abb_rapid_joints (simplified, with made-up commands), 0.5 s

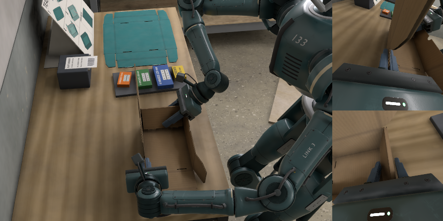R joints 87 20 -117 118 -155 84 -66, 468 -50 33, 77 -1 -64, 0 -100 2, 39. L joints 49 33 -46 56 124 -78 90, 552 143 41, -1 -95 -32, -100 1 2, 3. Torso joints 338. Base. Camera 586 1024 970, -8 -76 -64, -99 12 -2
T_ROB_R: MoveAbsJ [87.4,20.3,-117.2,118.0,-155.1,84.0,-65.8], v10, fine, tool0;
T_ROB_R: g_MoveTo 38.6;
T_ROB_L: MoveAbsJ [48.6,32.6,-45.6,56.1,123.7,-78.3,90.1], v10, fine, tool0;
T_ROB_L: g_MoveTo 2.7;
Set_torso [337.6];
Set_base [0.0,0.0,0.0];

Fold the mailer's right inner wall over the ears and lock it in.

T_ROB_R: MoveAbsJ [87.7,22.1,-118.3,117.7,-156.2,82.7,-66.3], v30, fine, tool0;
T_ROB_R: g_MoveTo 13.4;
T_ROB_L: MoveAbsJ [48.5,32.6,-45.6,56.2,123.5,-78.1,90.0], v10, fine, tool0;
T_ROB_L: g_MoveTo 0.0;
